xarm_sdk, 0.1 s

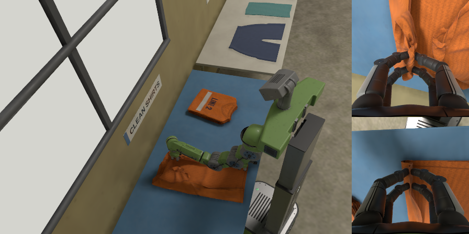R 199 62 871, 10 -25 -96, -34 90 -27, 0, tips 19 -8 145, 18 8 144, -18 9 144, -18 -8 144. L 613 278 908, 14 -18 -97, -34 91 -22, 0, tips 18 9 144, 18 -7 143, -18 -8 143, -18 9 143. Base. Camera -299 1036 2710, 49 -44 -76, -77 -62 -13
right.set_servo_cartesian([199.0, 62.1, 870.7, -164.6, 0.2, -159.3])
right.set_gripper_position(1)
right.move_thumb(18.6, -8.4, 144.9)
right.move_index(18.4, 7.7, 144.1)
right.move_middle(-18.4, 8.7, 144.1)
right.move_ring(-18.4, -7.8, 144.3)
left.set_servo_cartesian([613.3, 277.9, 908.5, -167.1, 4.0, -158.7])
left.set_gripper_position(2)
left.move_thumb(18.0, 8.9, 143.5)
left.move_index(18.4, -7.5, 143.4)
left.move_middle(-18.4, -7.8, 143.3)
left.move_ring(-18.4, 8.6, 143.2)
base.move(0.0, 0.0, 0.0)

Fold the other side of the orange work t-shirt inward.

right.set_servo_cartesian([195.8, 69.4, 865.4, -162.5, 0.0, -159.3])
right.set_gripper_position(0)
right.move_thumb(18.6, 21.3, 125.1)
right.move_index(18.4, -32.4, 114.2)
right.move_middle(-18.4, -31.0, 114.5)
right.move_ring(-18.4, 32.1, 113.6)
left.set_servo_cartesian([606.5, 293.2, 896.5, -165.6, 4.5, -158.6])
left.set_gripper_position(0)
left.move_thumb(18.0, -17.8, 126.7)
left.move_index(18.4, 30.7, 115.3)
left.move_middle(-18.4, 30.2, 115.3)
left.move_ring(-18.4, -29.1, 115.5)
base.move(0.1, -0.1, 0.0)
